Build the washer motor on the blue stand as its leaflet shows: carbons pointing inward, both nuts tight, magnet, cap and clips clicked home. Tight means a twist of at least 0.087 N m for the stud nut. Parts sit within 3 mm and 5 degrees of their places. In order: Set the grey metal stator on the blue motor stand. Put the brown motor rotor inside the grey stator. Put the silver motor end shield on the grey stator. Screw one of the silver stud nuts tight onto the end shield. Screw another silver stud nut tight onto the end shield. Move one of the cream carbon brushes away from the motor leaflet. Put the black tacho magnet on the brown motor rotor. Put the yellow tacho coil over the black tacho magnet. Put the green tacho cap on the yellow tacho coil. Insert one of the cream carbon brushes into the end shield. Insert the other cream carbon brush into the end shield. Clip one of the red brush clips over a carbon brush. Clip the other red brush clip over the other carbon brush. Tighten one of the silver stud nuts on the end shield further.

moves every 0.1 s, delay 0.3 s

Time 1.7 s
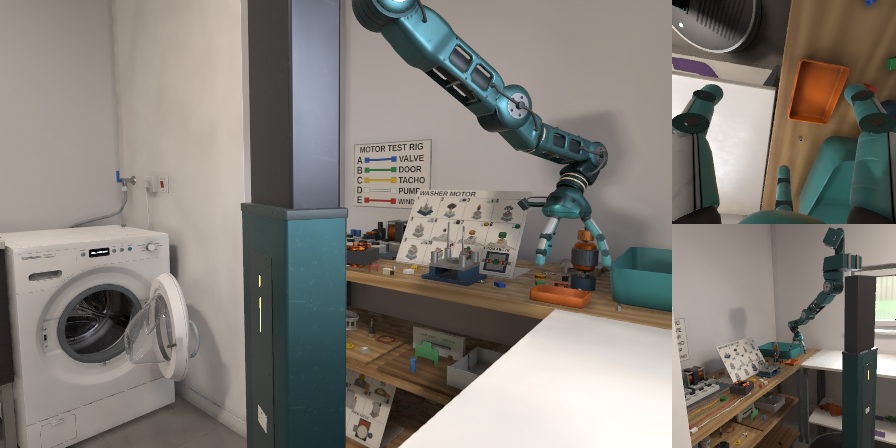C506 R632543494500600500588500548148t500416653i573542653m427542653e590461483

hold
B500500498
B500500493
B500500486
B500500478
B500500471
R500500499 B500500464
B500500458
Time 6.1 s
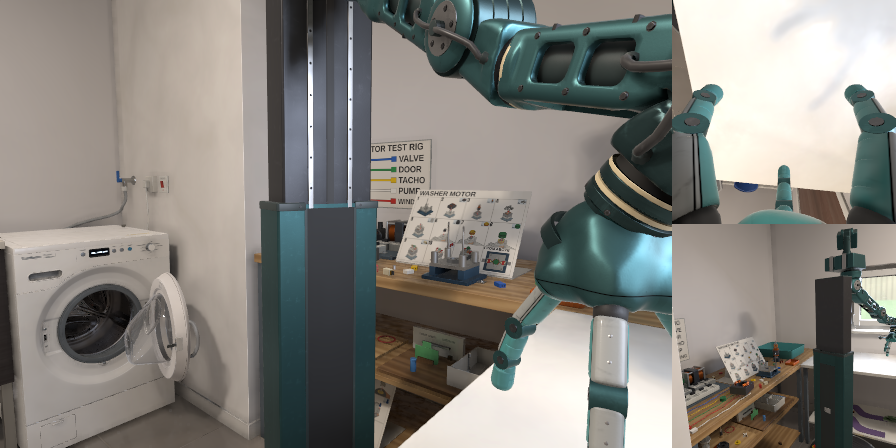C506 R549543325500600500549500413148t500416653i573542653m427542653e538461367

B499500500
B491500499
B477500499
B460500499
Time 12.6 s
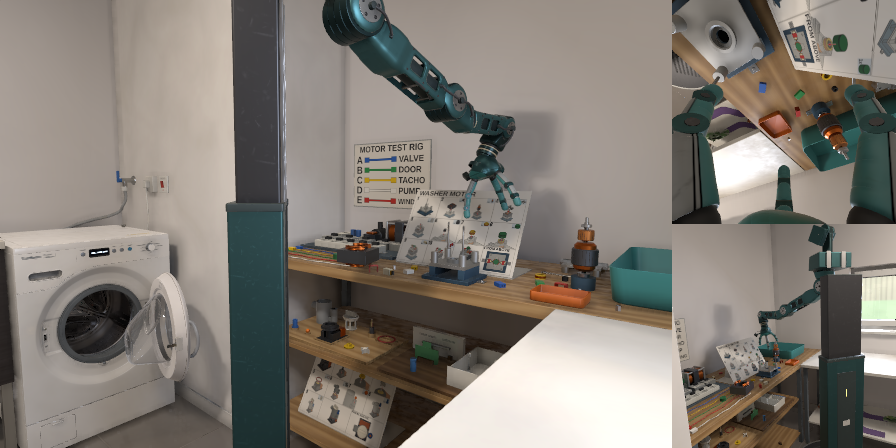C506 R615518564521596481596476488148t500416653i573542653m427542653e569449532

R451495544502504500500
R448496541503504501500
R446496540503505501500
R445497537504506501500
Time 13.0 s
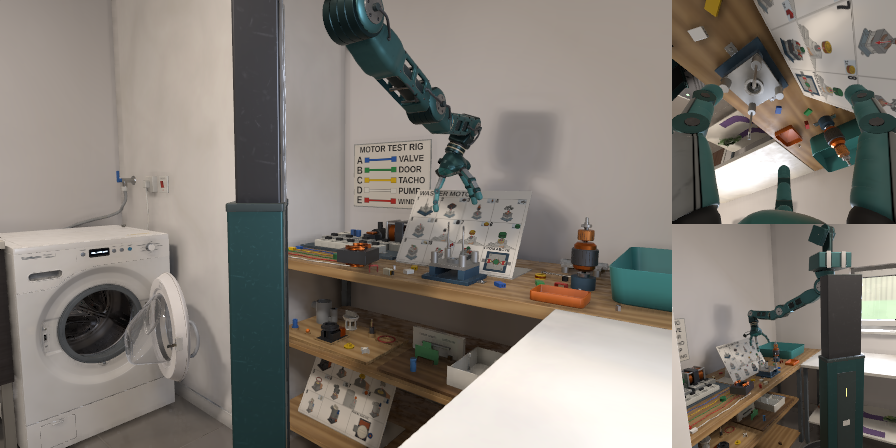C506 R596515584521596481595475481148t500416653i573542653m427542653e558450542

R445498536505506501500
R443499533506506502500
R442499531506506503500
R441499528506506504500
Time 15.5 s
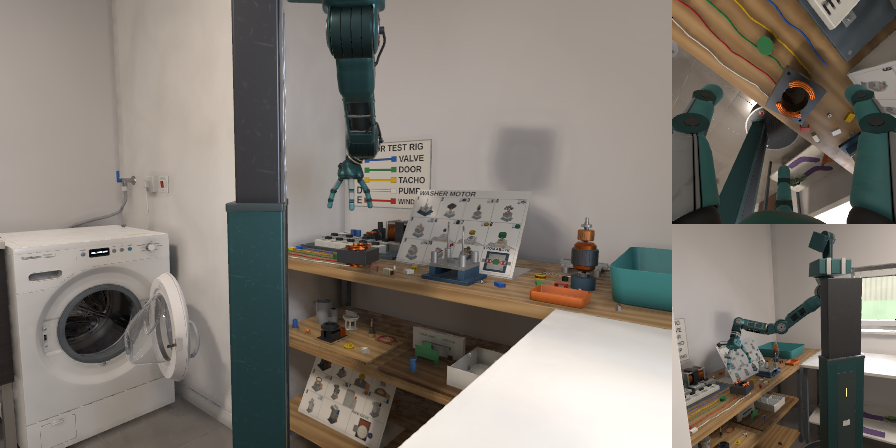C506 R512523625500600500588500452148t500416653i573542653m427542653e518472552

R500522500e501523499
R500523500e501523499
R500523499e501523499
R500522499e501522499
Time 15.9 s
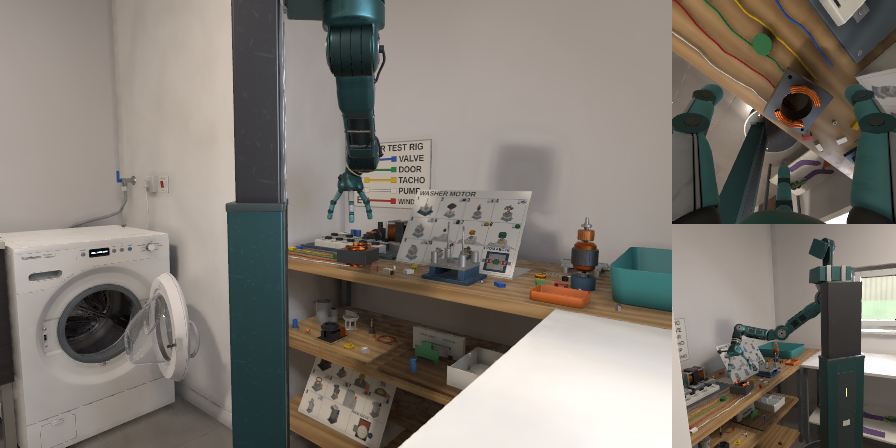C506 R512533625500600500588500452148t500416653i573542653m427542653e518482552

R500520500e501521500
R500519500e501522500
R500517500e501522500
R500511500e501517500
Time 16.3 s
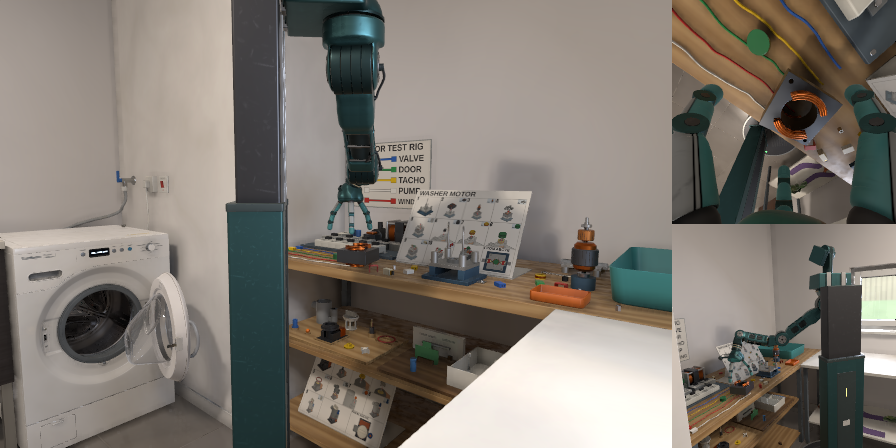C506 R512542625500600500588500452148t500416653i573542653m427542653e518491551

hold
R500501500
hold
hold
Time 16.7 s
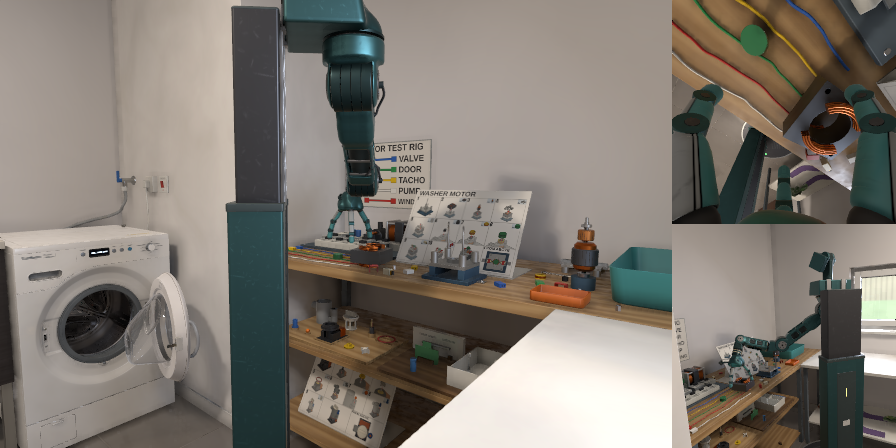C506 R512549625500600500588500452148t500416653i573542653m427542653e518500552

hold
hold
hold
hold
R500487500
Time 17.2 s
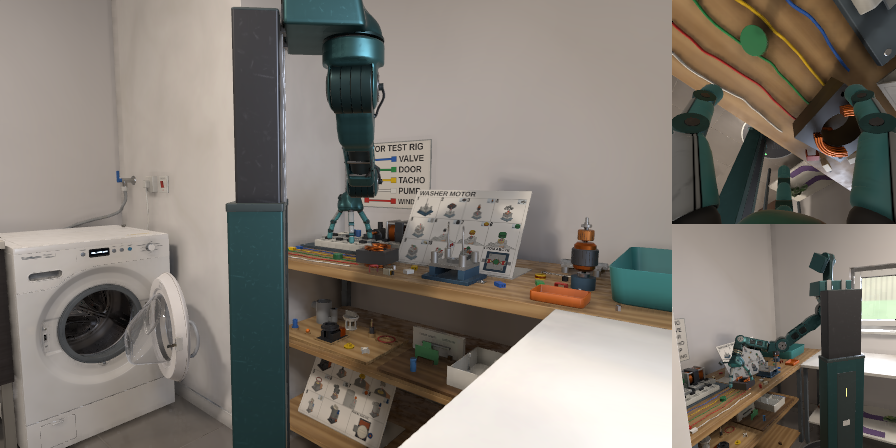C506 R512549625500600500588500452148t500416653i573542653m427542653e518500552

R500476500
R501473500
R503479499
R505486499
R506494500500501501500
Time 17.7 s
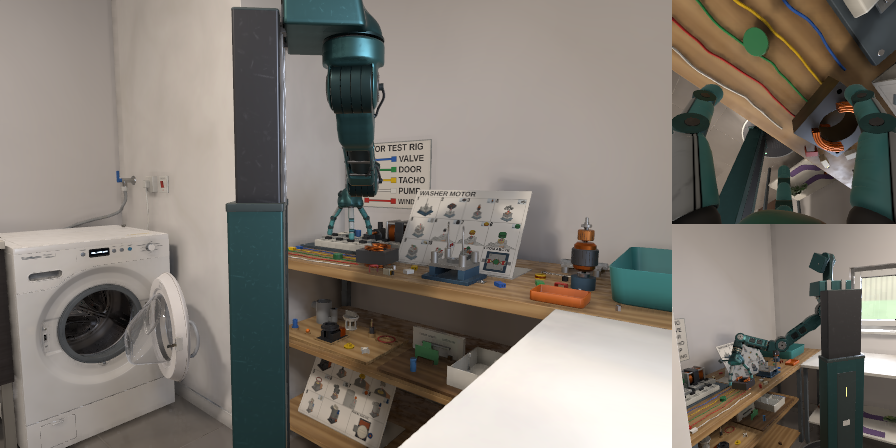C506 R512544625500600500588500452148t500416653i573542653m427542653e518499552

R508501499
R510505498500501500500
R511508498500501500500
R512510498500501500500
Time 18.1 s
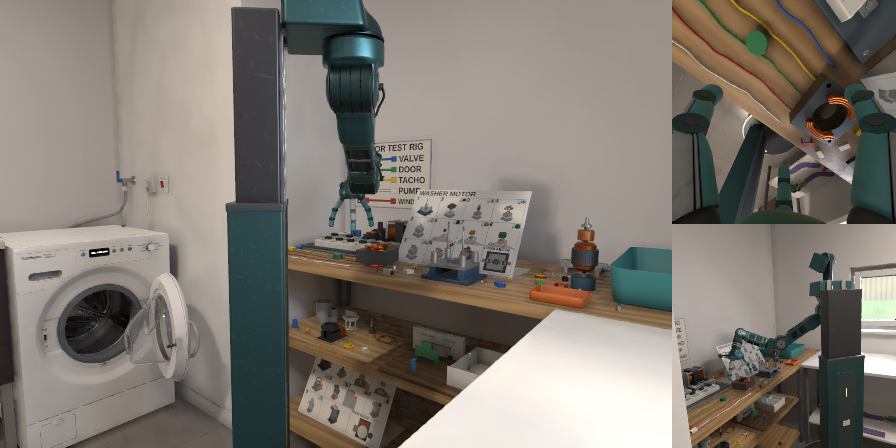C506 R513538625500600500587500451148t500416653i573542653m427542653e519498553

R513510498500502500500
R513510498
R513510498
R513510497500501500500
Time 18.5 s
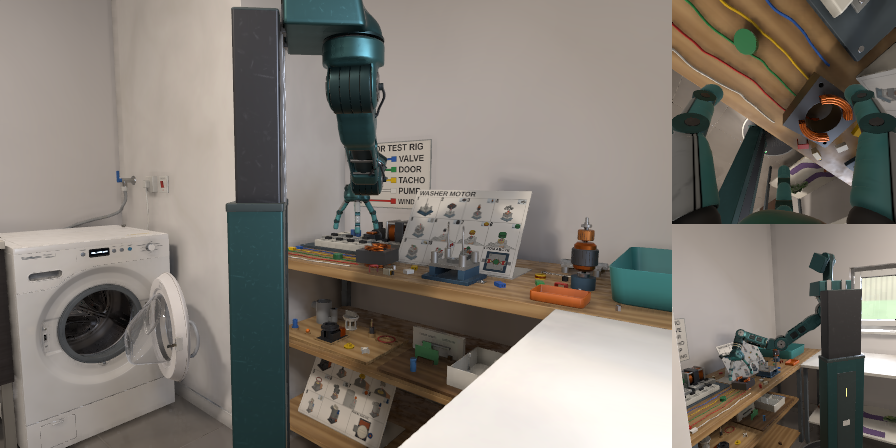C506 R518541624500600500587500450148t500416653i573542653m427542653e521498552

R512509497500502500500
R511508497
R510508497500501500500
R510508497500501500500
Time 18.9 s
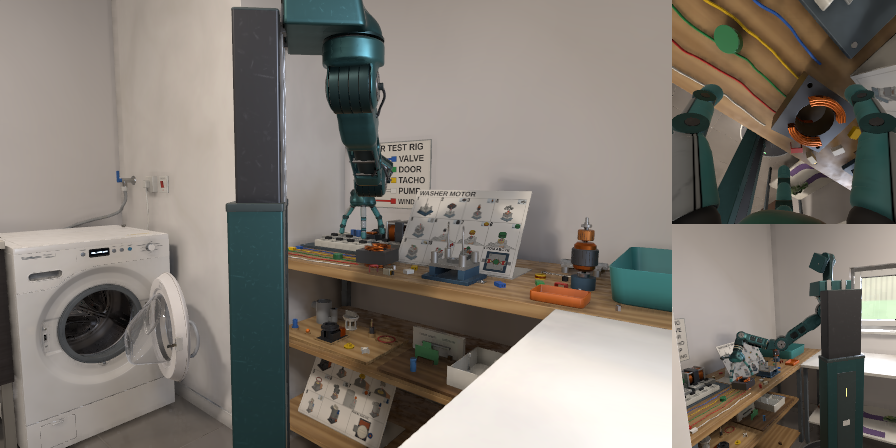C506 R523545623500600500586500448148t500416653i573542653m427542653e524499551

R507505498
R503502499
hold
hold
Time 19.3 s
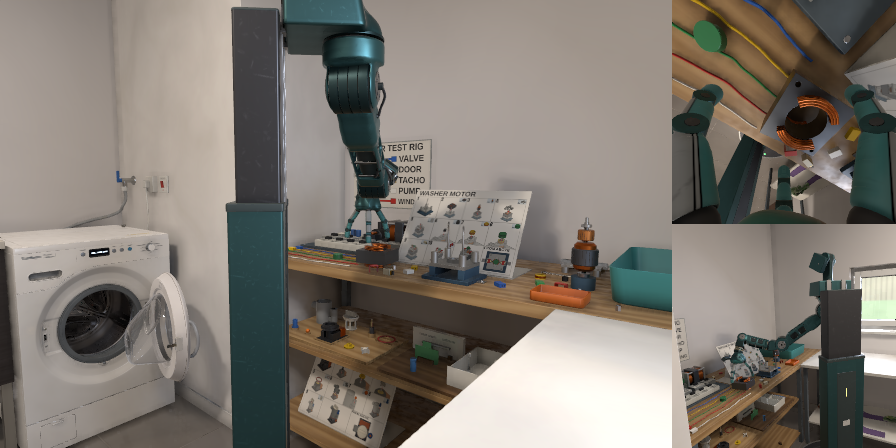C506 R528549622499600500585500447148t500416653i573542653m427542653e526500550

hold
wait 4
R500508500
R500517500
R500522499500501500500
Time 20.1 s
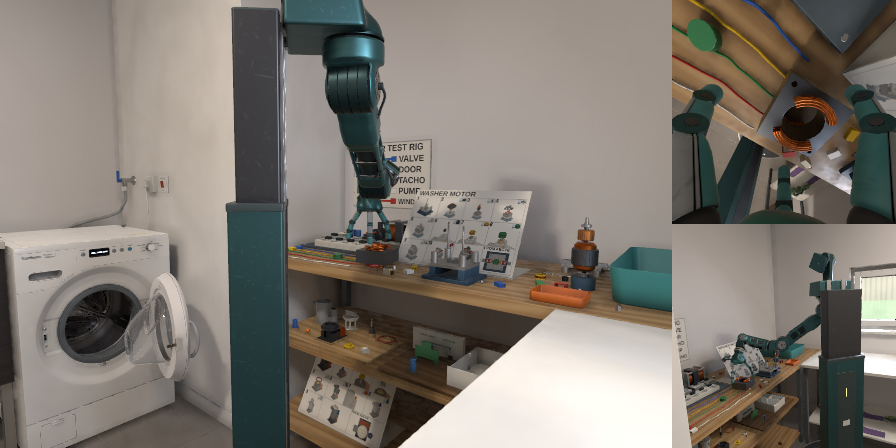C506 R528549622500600500585500447148t500416653i573542653m427542653e526501550

R500521500
R500518500
R500515500
R500510500
